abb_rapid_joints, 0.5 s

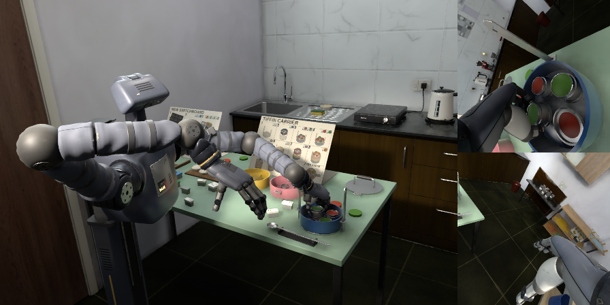R joints -6 130 26 121 105 -56 50, 463 -270 324, 0 0 -100, 100 0 0, 96, tips 15 -12 123, 21 106 124, 4 106 125, -13 107 122, -28 104 102. L joints 77 38 -88 88 39 -90 69, 620 279 39, -14 31 -94, -92 -39 1, 26, tips 15 -18 124, 15 -74 125, 6 -44 63, -10 -42 56, -22 -42 51. Torso joints 628. Base. Camera 696 -1060 764, -28 90 -33, 96 28 -7
T_ROB_R: MoveAbsJ [-6.1,130.1,26.1,120.9,104.9,-56.1,50.0], vmax, fine, tool0;
T_ROB_R: g_MoveTo 96.0;
T_ROB_R: Set_thumb [14.9,-12.0,123.1];
T_ROB_R: Set_index [21.1,105.7,124.2];
T_ROB_R: Set_middle [3.9,106.3,125.3];
T_ROB_R: Set_ring [-12.5,106.7,121.6];
T_ROB_R: Set_little [-28.2,104.4,102.2];
T_ROB_L: MoveAbsJ [76.7,38.4,-87.9,88.3,39.1,-90.3,68.7], vmax, fine, tool0;
T_ROB_L: g_MoveTo 26.5;
T_ROB_L: Set_thumb [14.7,-17.6,124.2];
T_ROB_L: Set_index [14.8,-73.7,125.3];
T_ROB_L: Set_middle [6.3,-44.4,62.9];
T_ROB_L: Set_ring [-9.7,-42.1,56.2];
T_ROB_L: Set_little [-22.1,-42.2,51.1];
Set_torso [627.8];
Set_base [0.0,0.0,0.0];

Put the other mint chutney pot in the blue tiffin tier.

T_ROB_L: MoveAbsJ [76.6,38.4,-87.9,88.1,39.0,-90.1,68.7], vmax, fine, tool0;
T_ROB_L: g_MoveTo 29.0;
T_ROB_L: Set_thumb [14.8,-15.3,124.2];
T_ROB_L: Set_index [15.1,-76.0,125.3];
T_ROB_L: Set_middle [6.4,-44.5,62.8];
T_ROB_L: Set_ring [-9.8,-42.3,56.1];
T_ROB_L: Set_little [-21.6,-41.8,51.4];
